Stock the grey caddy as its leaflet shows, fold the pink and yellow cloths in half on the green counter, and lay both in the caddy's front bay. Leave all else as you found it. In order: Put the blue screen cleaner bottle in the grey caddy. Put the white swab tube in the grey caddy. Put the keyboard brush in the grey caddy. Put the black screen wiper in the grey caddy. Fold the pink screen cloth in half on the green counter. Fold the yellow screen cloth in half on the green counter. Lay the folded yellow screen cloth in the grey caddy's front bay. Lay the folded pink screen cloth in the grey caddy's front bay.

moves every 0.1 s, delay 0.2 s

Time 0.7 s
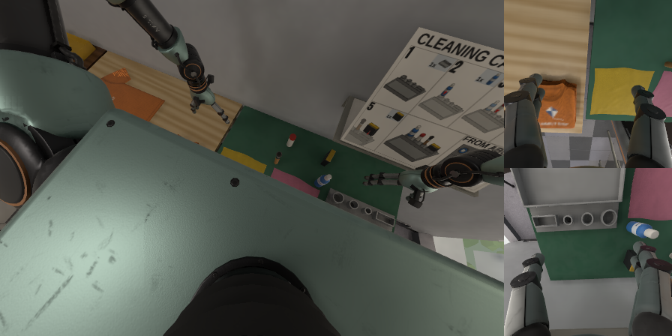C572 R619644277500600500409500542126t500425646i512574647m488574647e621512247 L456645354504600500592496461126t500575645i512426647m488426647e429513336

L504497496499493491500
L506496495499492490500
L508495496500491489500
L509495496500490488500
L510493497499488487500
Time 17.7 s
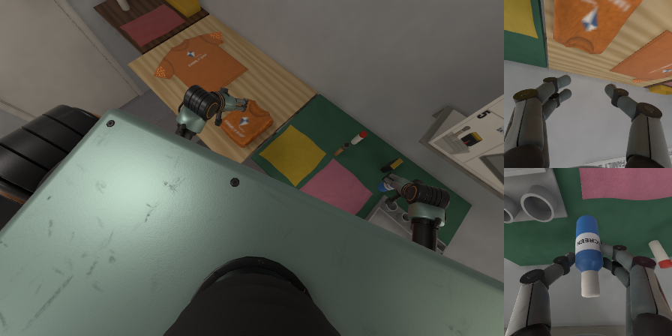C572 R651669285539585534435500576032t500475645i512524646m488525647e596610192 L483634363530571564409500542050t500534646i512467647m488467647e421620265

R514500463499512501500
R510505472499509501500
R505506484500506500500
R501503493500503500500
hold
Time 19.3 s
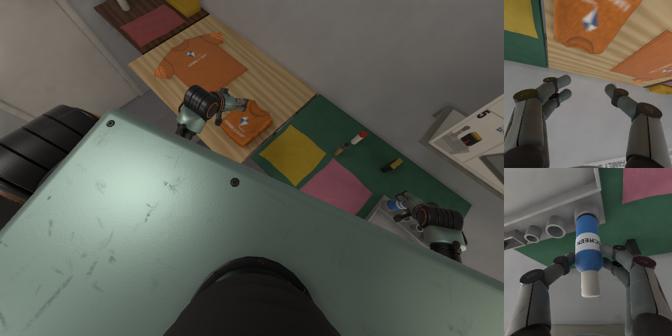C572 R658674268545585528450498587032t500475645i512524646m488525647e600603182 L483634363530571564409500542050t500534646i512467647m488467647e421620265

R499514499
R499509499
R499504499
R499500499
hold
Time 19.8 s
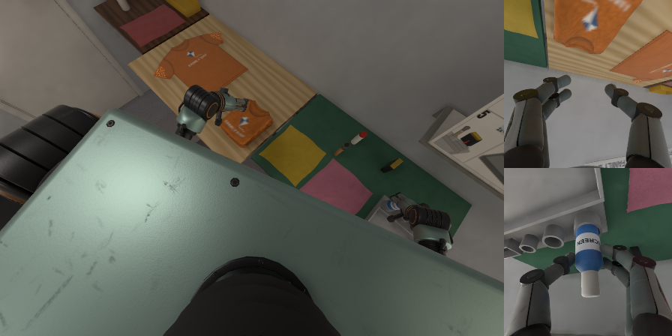C572 R658680268545585528450498587032t500475645i512524646m488525647e597606184 L483634363530571564409500542050t500534646i512467647m488467647e421620265

hold
Rt500506499i500494499m500494499
Rt500501500i500499500m500499500
Rt500499500i500502500m500502500
Rt500498500i500503500m500503500
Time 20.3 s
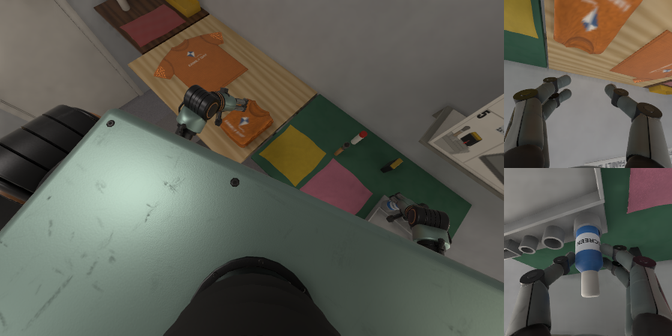C572 R658680268545585528450498587035t500474646i512525647m488526647e597606184 L483634363530571564409500542050t500534646i512467647m488467647e421620265

Rt500497500i500504500m500504500
Rt500492500i500508500m500507500
hold
Ri500505500
hold
hold
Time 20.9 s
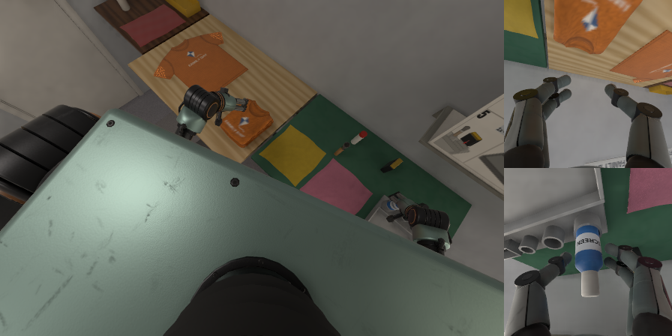C572 R658680268545585528450498587051t500465646i512534647m488533647e597606184 L483634363530571564409500542050t500534646i512467647m488467647e421620265

R497494498
R492485495
R486475492
R480468489500499500500
R474472499500496500500t500503500i500498500m500498500
R468484517500491500500t500506499i500495499m500495499
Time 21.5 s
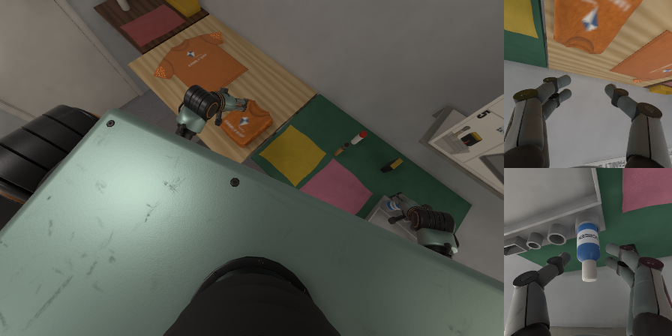C572 R653672265545585528450498586051t500465646i512534647m488534647e601599177 L483634363530571564409500542050t500534646i512467647m488467647e421620265

R470496536500489500500t500502500i500498500m500498500
R477500548500489500500t500499500
R482500555500489500500
R486500556500489499500i500501500m500501500
R489500555500490499500
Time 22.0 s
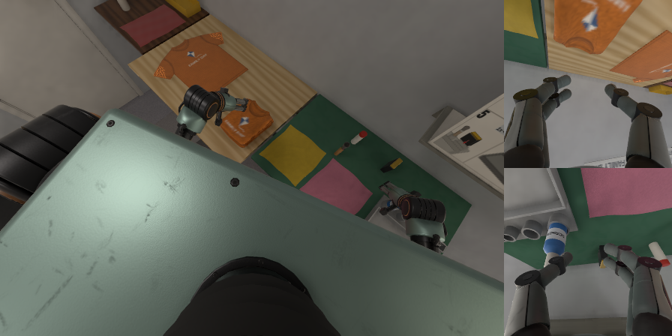C572 R640668283539585535435498576047t500467645i512531647m488531647e590612188 L483634363530571564409500542050t500534646i512467647m488467647e421620265

R490500554500491500500
R491500556500491500500
R492500555500491499500
R492500556500491499500
R492500556500491500500
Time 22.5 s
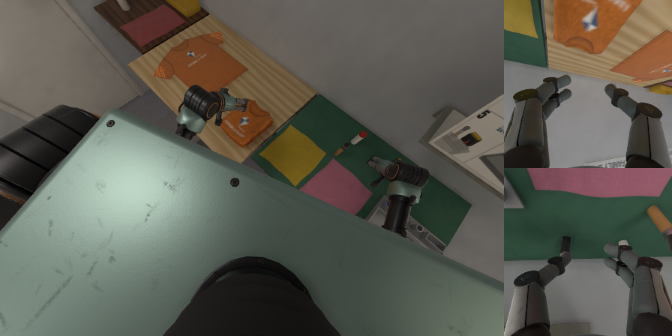C572 R635669312534585541423500564048t500467645i512532647m488532647e580621216 L483634363530571564409500542050t500534646i512467647m488467647e421620265

R493499555500491500500
R494499551500492500500
R494499544501493499500
R495499532501495500500
R497499519500497500500
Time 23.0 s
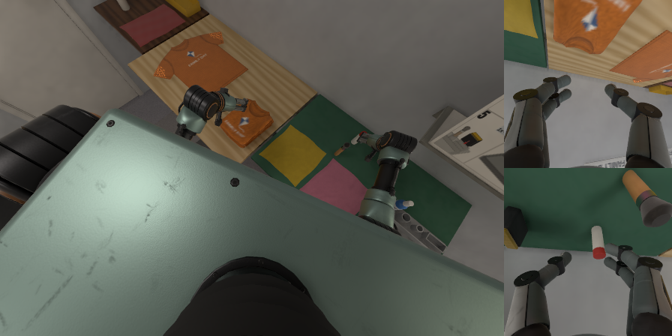C572 R631670339528585545415500552048t500467645i512532647m488532647e578616242 L483634362530571564409500542050t500534646i512467647m488467647e421620264

hold
hold
hold
hold
hold
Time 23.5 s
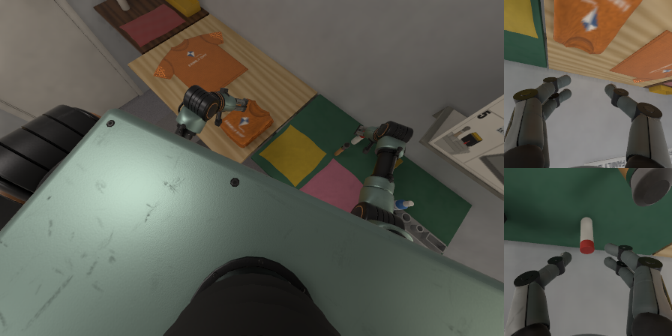C572 R630670344526585546413500550048t500467645i512532647m488532647e578614247 L483634362530571564409500542050t500534646i512467647m488467647e421620264

R501499499
hold
hold
hold
R503508504
R506518509
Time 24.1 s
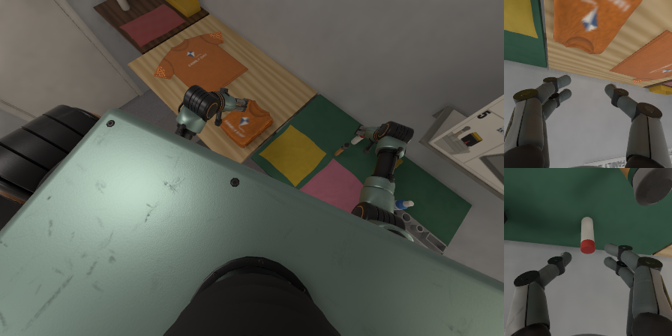C572 R631670344526585546413500550048t500467645i512532647m488532647e578614247 L483634362530571564409500542050t500534646i512467647m488467647e421620264

R508524513
R509526514t500504500i500496500m500496500
R507522512t500505500i500495500m500495500
R505516509i500495500m500495500
R502508504t500505500i500495500m500495500
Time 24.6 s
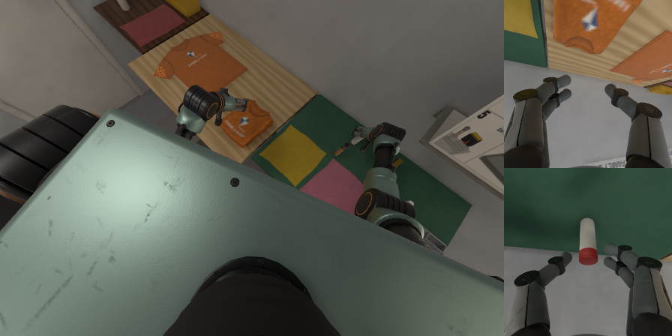C572 R634681351526585546413500550043t500469645i512530647m488529647e583606257 L483634362530571564409500542050t500534646i512467647m488467647e421620264

Rt500505500i500495500m500495500
Rt500505500i500495500m500495500
Rt500505500i500495500m500495500
Rt500505500i500495500m500495500
Rt500505500i500495500m500495500
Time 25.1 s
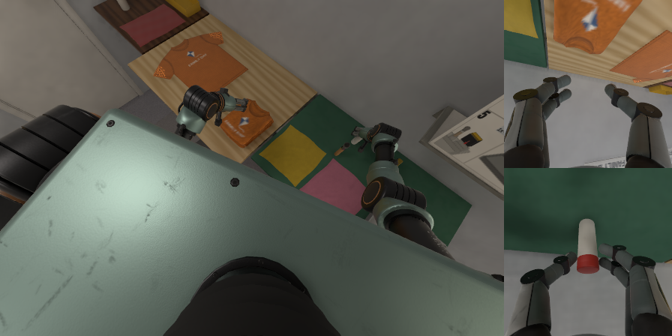C572 R635684352527585546413500550029t500476645i512523647m488522647e584602261 L483634362530571564409500542050t500534646i512467647m488467647e421620264

Rt500499500i500495500m500498500
Rt500503499i500498499m500498499
Rt500508497i500495498m500494498
Rt500514495i500493497m500491497
Rt500514495i500491497m500491497
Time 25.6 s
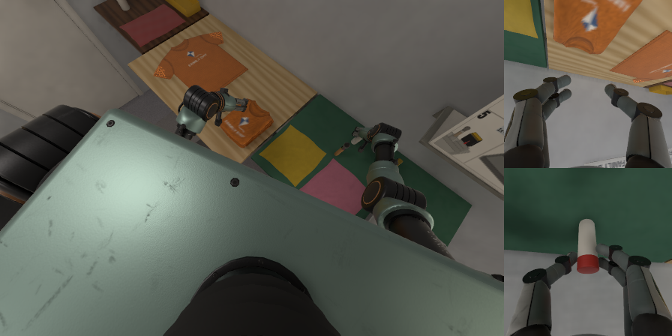C572 R635684352526585546413500550024t500478645i512519646m488520647e584602261 L483634362530571564409500542050t500534646i512467647m488467647e421620264

R499498498m500490497
hold
hold
hold
R500488499
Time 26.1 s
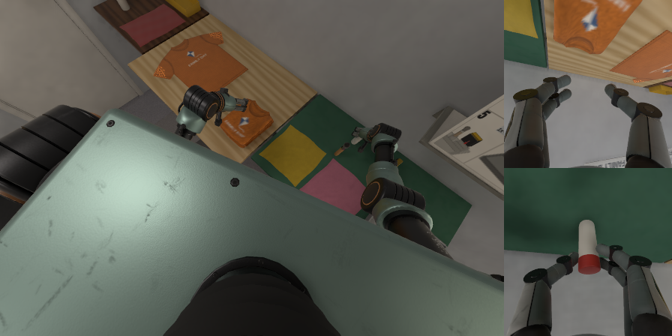C572 R635684352527585546413500550022t500480645i512519646m488520646e584603261 L483634362530571564409500542050t500534646i512467647m488467647e421620264

R500478497501501500500
R503475486501506500500
R505479472500512500500
R506486458500518500500
R506491447500521501500
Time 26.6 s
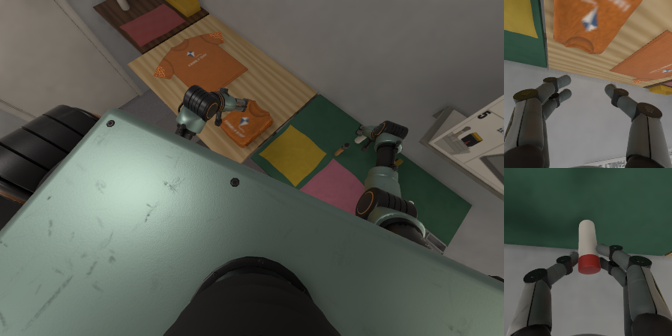C572 R636675347530585544418500557022t500480645i512519646m488520646e581610252 L482634362530571564409500542050t500534646i512467647m488467647e421620264

R505494442500522501500
R504493441500522500500
R502494442500520500500
R501494441500519500500
R500494441499519501500
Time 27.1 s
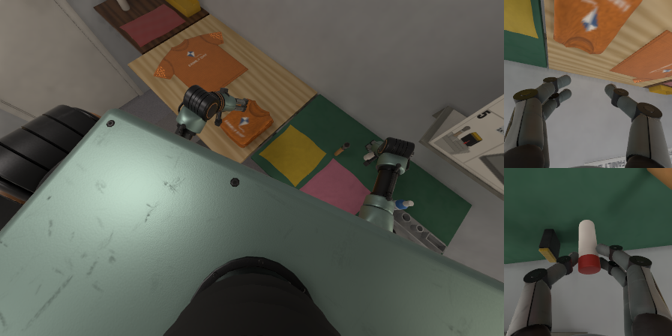C572 R639672319543585531444499583022t500480645i512519646m488520646e577620230 L483634362530571564409500542050t500534646i512467647m488467647e421620264

R500493442499519501500
R500493442500519500500
R500494441500518500500
R500494442500518501500
R502493443499519501500
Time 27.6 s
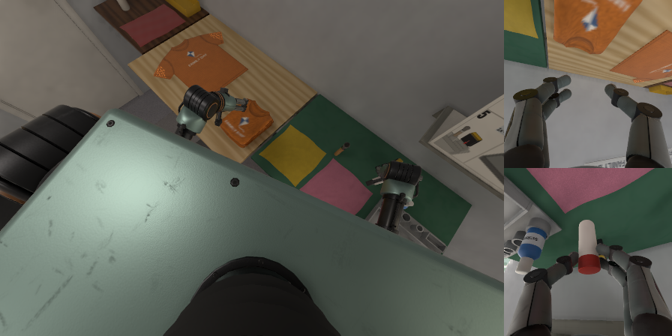C572 R639668288550585515474499596022t500480645i512519646m488520646e578621206 L483634363530571564409500542050t500534646i512467647m488467647e421620264

R504493443499521500500
R506494442499523500500
R511495445500525501500
R519497449500529501500
R534500464500533501500
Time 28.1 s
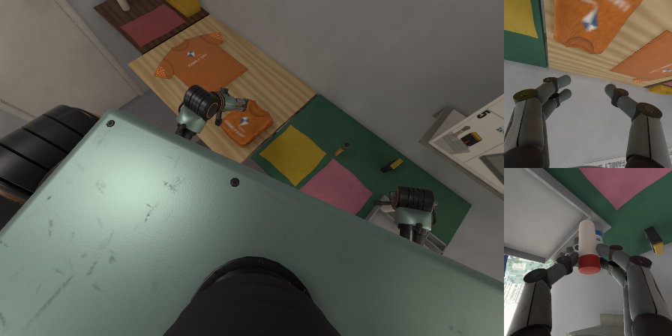C572 R642666262551586497507499600022t500480645i512519646m488520646e586614189 L483634363530571564409500542050t500534646i512467647m488467647e421620265

R547504483499536501500
R551507505500532501500
R547508518500526501500
R537507521500519500500
R524504517500512500500
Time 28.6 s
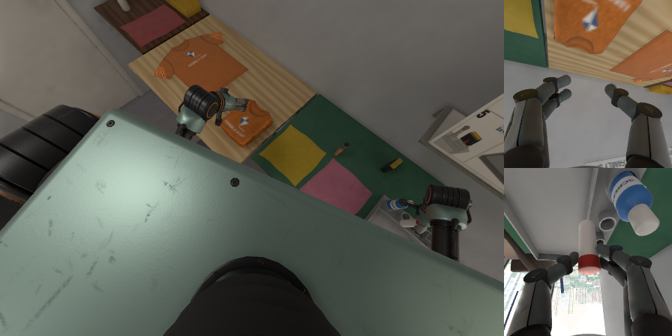C572 R664668252539587469562500578022t500480645i512519646m488520646e601609201 L483634363530571564409500542050t500534646i512467647m488467647e421620265

R510501509500505500500
R503499503
hold
hold
hold
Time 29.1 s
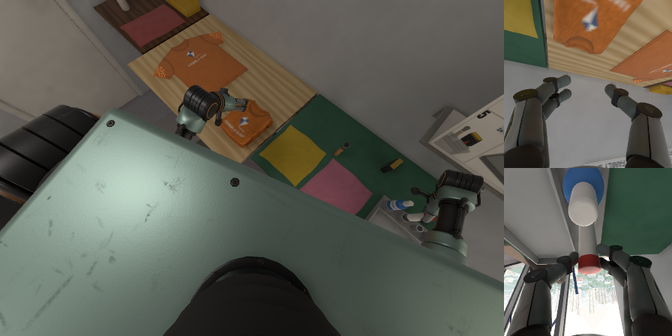C572 R671670256535587465571500571022t500480645i512519646m488520646e603609213 L482634362530571564409500542050t500534646i512467647m488467647e421620265

hold
R499499501
R499499501
hold
hold
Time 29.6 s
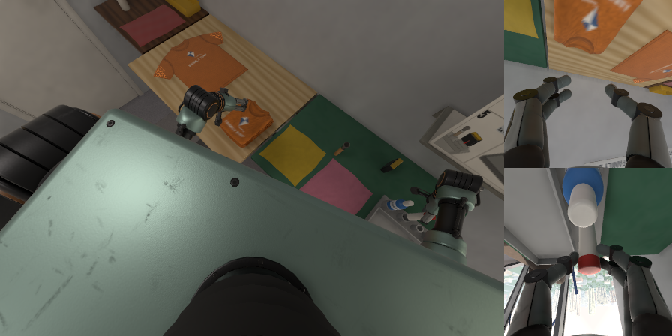C572 R671670257535587465571500571022t500480645i512519646m488520646e603609214 L483634362530571564409500542050t500534646i512467647m488467647e421620264

R498502499501500498500
R497505498502500498500
R497507498502500498500
R499507499
R499509499
R499509499
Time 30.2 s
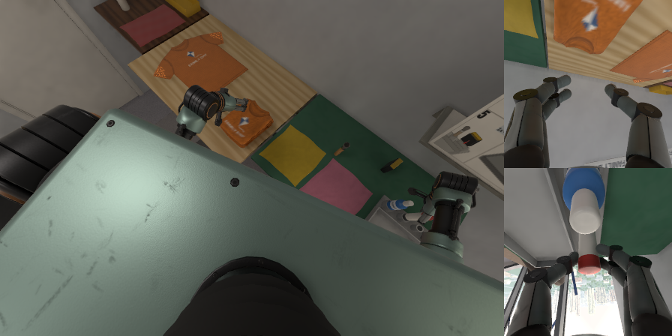C572 R670672256537587467571497571022t500480645i512519646m488520646e602610212 L483634363530571564409500542050t500534646i512467647m488467647e421620265

R499512499
R499515499
R499515500501500499500
R499513500
R499507499
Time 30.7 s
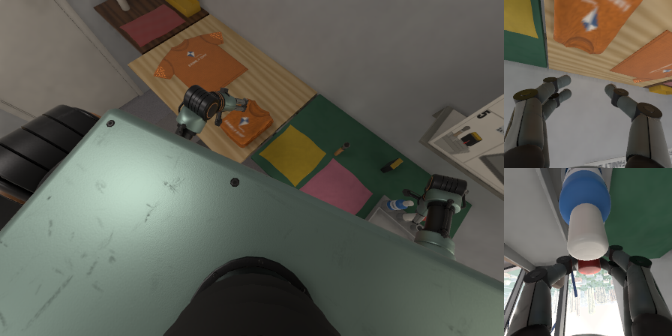C572 R670679256537587467571497571022t500480645i512519646m488520646e600611215 L483634363530571564409500542050t500534646i512467647m488467647e421620265

hold
R499499499
hold
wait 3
R500499498
hold
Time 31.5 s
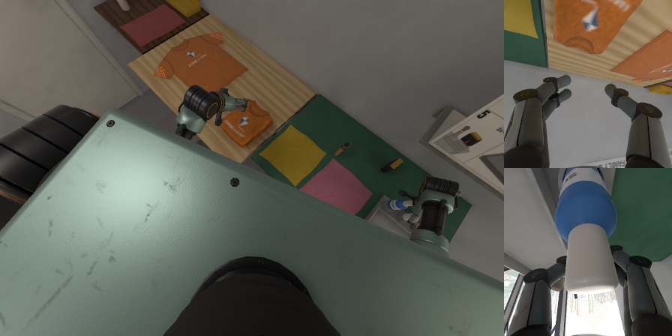C572 R670682256538587467571496571022t500480645i512519646m488520646e599611215 L483634363530571564409500542050t500534646i512467647m488467647e421620265

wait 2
Rt500506498i500495498m500495498
Rt500501500i500499500m500499500
Rt500498500i500502500m500502500
Rt500497500i500503500m500503500
Rt500496500i500504500m500504500
Rt500493500i500507500m500507500
hold
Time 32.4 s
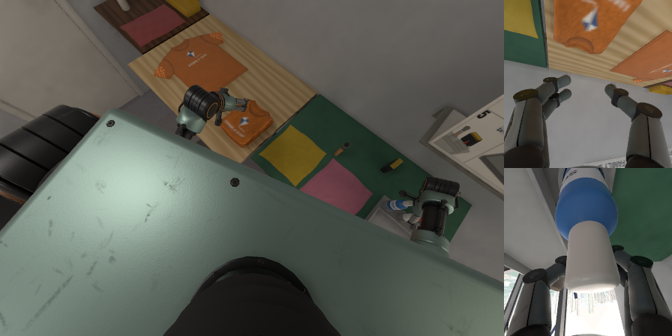C572 R670682256538587467571496571028t500477645i512522646m488522647e600611215 L483634363530571564409500542050t500534646i512467647m488467647e421620265

Ri500505500
Rt500498500
Rm500501500
R496494502
R492484505
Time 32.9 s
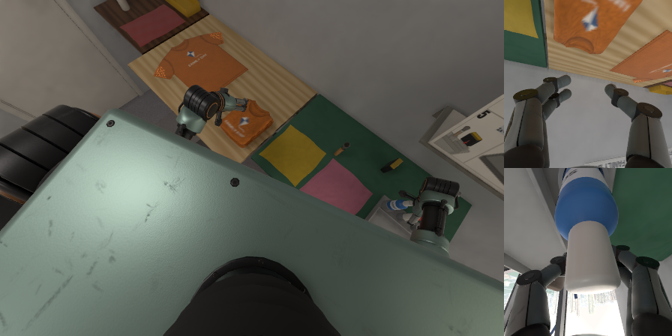C572 R670682256538587467571496571041t500470645i512529647m488528647e600611215 L483634363530571564409500542050t500534646i512467647m488467647e421620265

R488472510
R485461513500499501500
R483454516499496502500t500501500i500499500m500498500
R483448517499491504500t500506499i500495499m500495499
R482447522499485506500t500502500i500498500m500498500
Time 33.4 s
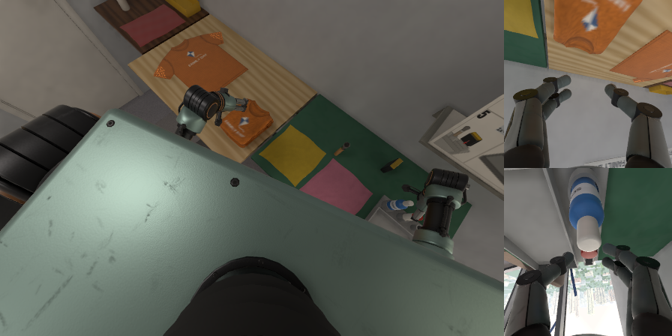C572 R665670261538587468570496572041t500470645i512529647m488529647e599611213 L483634363530571564409500542050t500534646i512467647m488467647e421620265

R478452527499480508500t500506499i500495499m500495499
R473463533500474509500t500498501i500501501m500501501
R467476541500469510500m500501500
R463491544500466509500
R461503546500465508500i500501500
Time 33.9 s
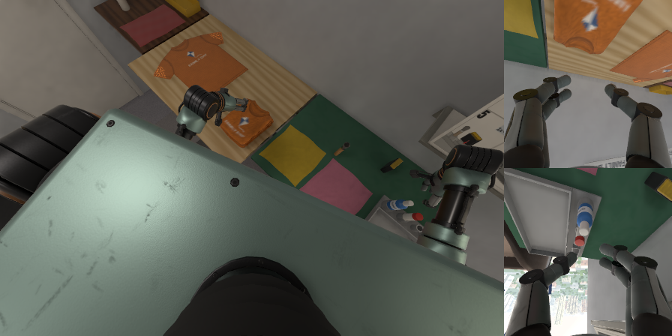C572 R652646277536592482536505593035t500473645i512526647m488526647e600611217 L482634363530571564409500542050t500534646i512467647m488467647e421620265

R462512544501465507500m500501500
R462517543502466505500
R462521542502466504500
R463523540502467502500
R463524540503467501500
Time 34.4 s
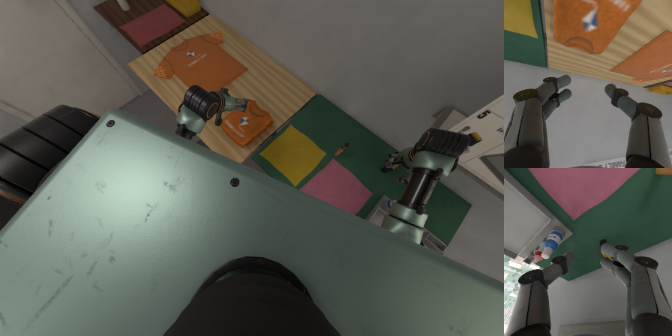C572 R632653301529596503475504597038t500472646i512527647m488527646e583618229 L483634362530571564409500542050t500534646i512467647m488467647e421620264

R462524540504467500500
R462523539505468498500
R463522537505469497500
R467519532505473497500
R474513525504478497500
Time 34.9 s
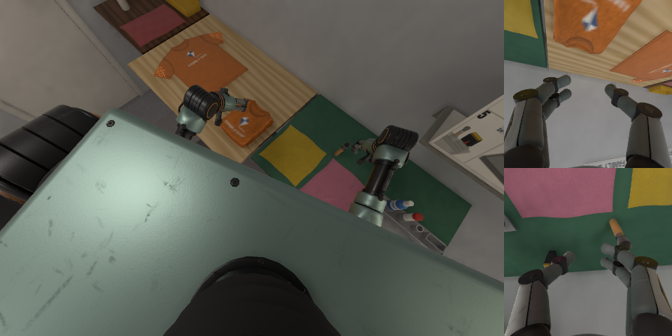C572 R613665322523594524426500568038t500472646i512527647m488527646e567621236 L483634362530571564409500542050t500534646i512467647m488467647e421620264

R485507514503487498500
R493502505502494499500
R498500500
hold
hold
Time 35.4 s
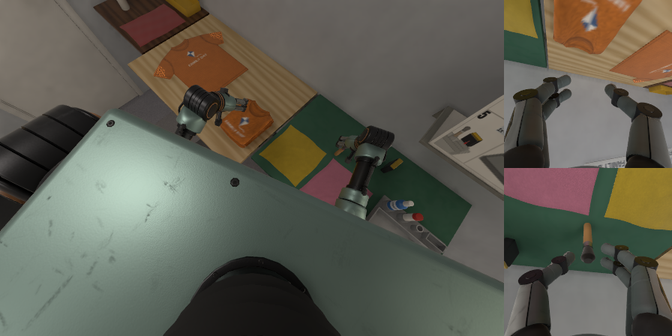C572 R606669329519593533413501550038t500472646i512527647m488527646e561621238 L483634362530571564409500542050t500534646i512467647m488467647e421620264

R502509502
R505520506
R506527508
R507528509t500505500i500496500m500496500
R506524508500500500500i500495500m500495500
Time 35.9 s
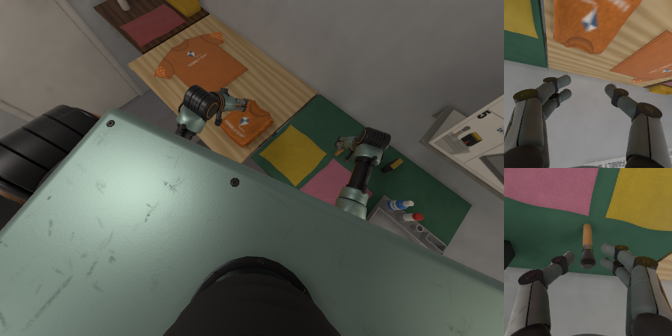C572 R607676332519593533413500550038t500472646i512527647m488527646e563620240 L483634362530571564409500542050t500534646i512467647m488467647e421620264

R504518505t500506500i500495500
R501509502t500505500i500495500m500495500
R500502500t500505500i500495500m500495500
Rt500505500i500495500m500495500
Rt500505500i500495500m500495500
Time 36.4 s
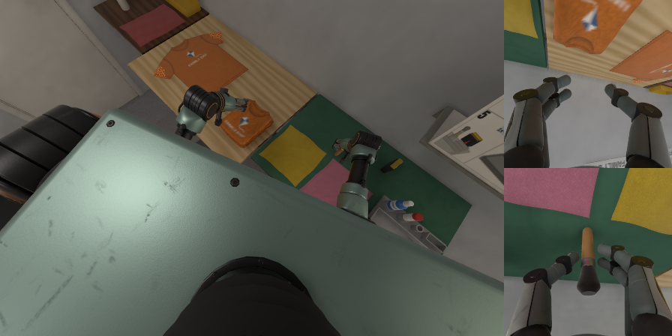C572 R609684334519593532413500550023t500480646i512520647m488520646e566618243 L483634362530571564409500542050t500534646i512467647m488467647e421620264

Rt500505500i500495500m500495500
Rt500505500i500495500m500495500
Rt500503500i500495500m500495500
Rt500503499i500498499m500498499
R500498499t500508497i500495498m500495498
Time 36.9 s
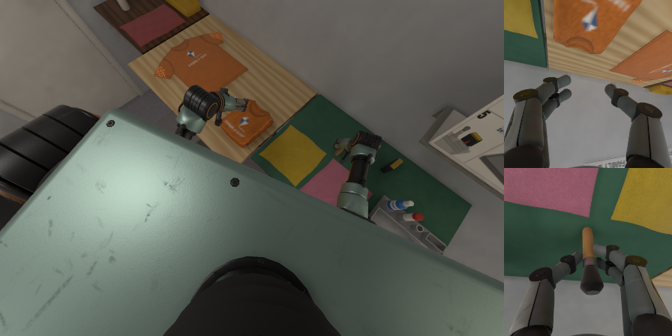C572 R609684335519593532413500550013t500485646i512515647m488515647e566618243 L483634362530571564409500542050t500534646i512467647m488467647e421620264

R500489499t500513494i500492496m500492496
R501480497500501500500t500514493i500490496m500491496
R506476489500505501500t500514494i500490496m500490496
R513479478500509501500t500513495
R520485464500514500500
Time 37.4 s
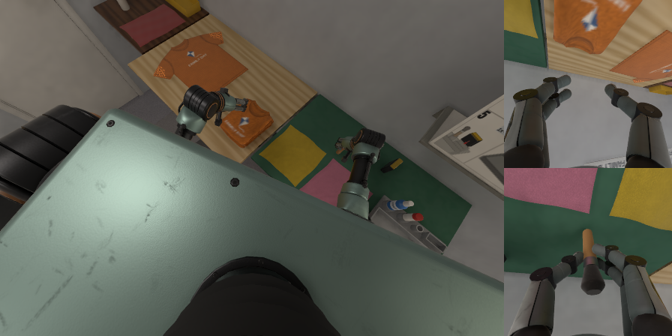C572 R610678333520593532415500553010t500487645i512514646m488514646e565619242 L483634362530571564409500542050t500534646i512467647m488467647e421620264

R525491455500518500500
R526494449500520500500
R525493449500519501500
R522493448500518501500
R521493448500518500500
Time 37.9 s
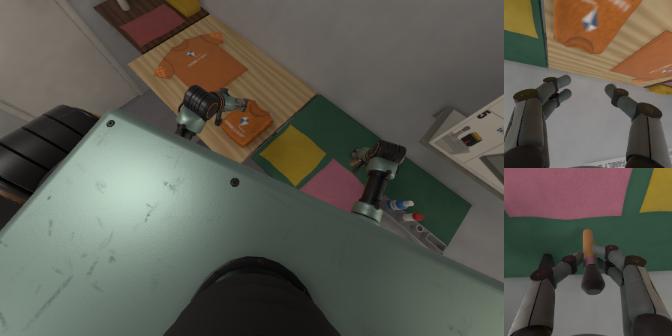C572 R622673311528593525434499575010t500487645i512514646m488514646e571622225 L483634362530571564409500542050t500534646i512467647m488467647e421620264

R520493448499518500500
R520492447499518500500
R521491446500518500500
R521492446500518500500
R522492447500518501500
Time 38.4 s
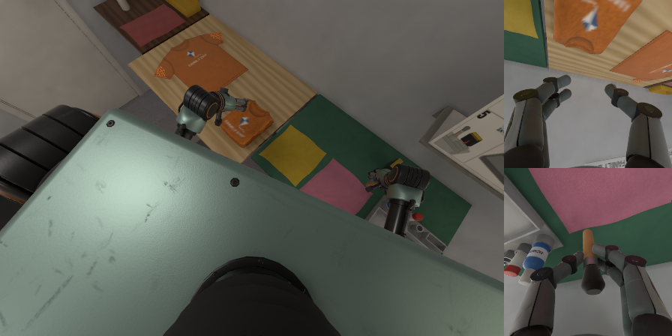C572 R633669284534593515461499592010t500487645i512514646m488514646e584619202 L483634363530571564409500542050t500534646i512467647m488467647e421620265

R523493447499519501500
R525493450499520500500
R528495452500521500500
R533496456500522501500
R539498460500523501500
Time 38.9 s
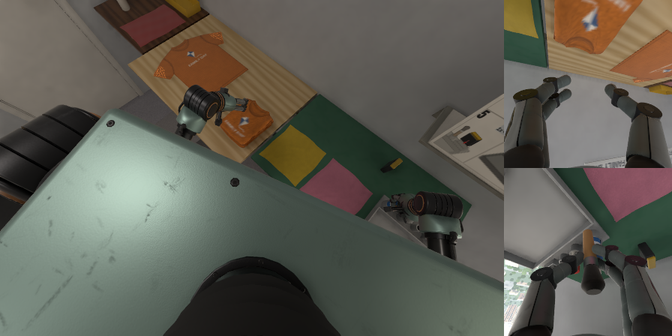C572 R644666261536593504491500600010t500487645i512514646m488514646e599605185 L483634363530571564409500542050t500534646i512467647m488467647e421620265

R545501469500524500500
R550504478500524500500
R551506489500522500500
R550507496499520500500
R539507500499515500500
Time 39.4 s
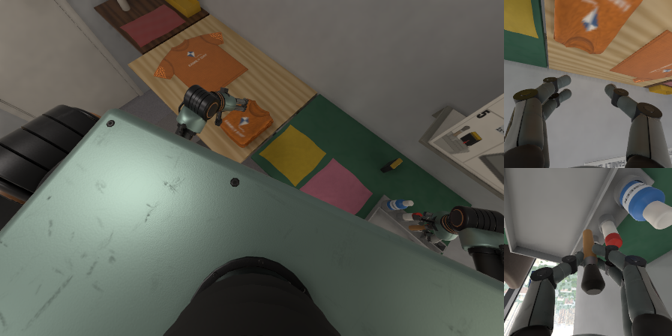C572 R667667245534594490531499595010t500487645i512514646m488514646e612590181 L483634363530571564409500542050t500534646i512467647m488467647e421620265

R526505502500510500500
R512502501500505499500
hold
hold
hold
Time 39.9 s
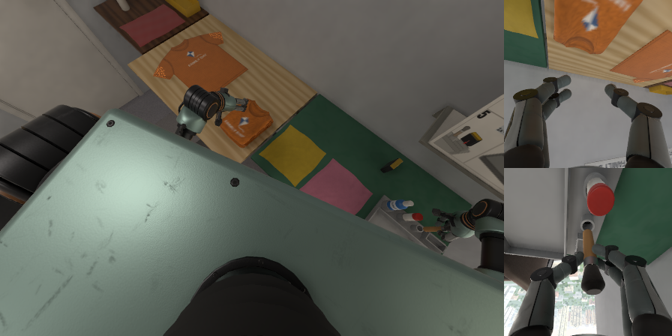C572 R682670244530594482550500586010t500487645i512514646m488514646e613597196 L482634362530571564409500542050t500534646i512467647m488467647e421620264

hold
R499499501500500500500
R499501500502500501500
R498504499504500502500
R498507497505500502500
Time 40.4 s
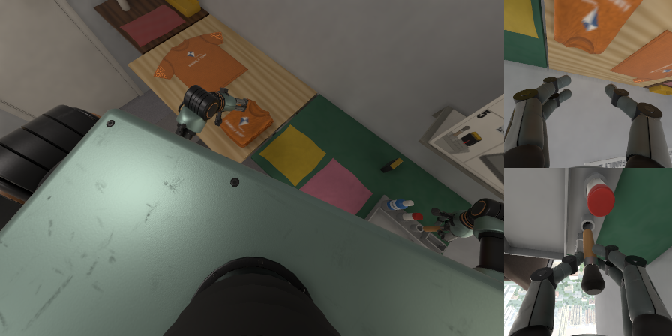C572 R682671245530594483550499587010t500487645i512514646m488514646e613597196 L482634363530571564409500542050t500534646i512467647m488467647e421620265

R498509498504500501500
R499512499
R498515500
R499517500
R499517500
